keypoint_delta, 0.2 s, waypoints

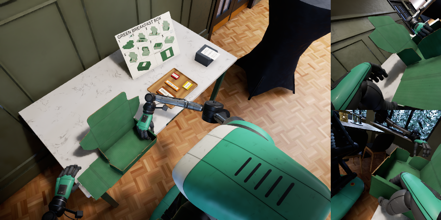R -53 1062 493, 22 93 -30, -56 -13 -82, 4, tips 22 38 123, 20 57 124, 4 57 123, -12 55 120, -28 57 109. L -390 1028 262, 4 81 59, -7 59 -81, 64, tips 16 -5 124, 21 -84 125, 4 -84 125, -13 -85 121, -28 -86 109. Base. Camera 1864, 3 85 53, 100 -3 0

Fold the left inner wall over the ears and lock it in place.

R500514501502495491506496498t496513495i500495498m500500500r500501500l501500500 L510511444508491522510487507t499496500i501500500m500500500r500500500l500500500 B500500500
